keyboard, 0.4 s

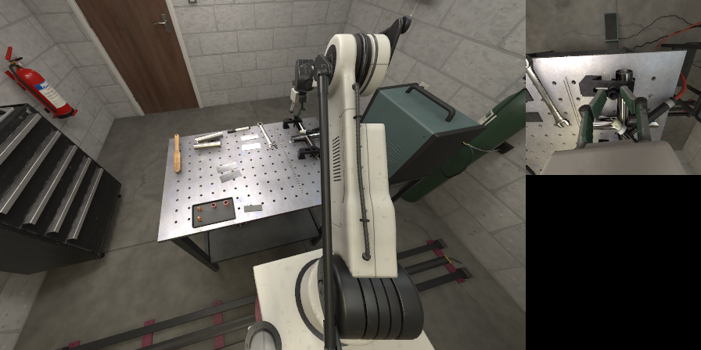R 188 598 868, 0 100 0, 94 0 35, 29. Camera 671, 0 80 60, 100 0 0

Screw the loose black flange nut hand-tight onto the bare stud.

> q46
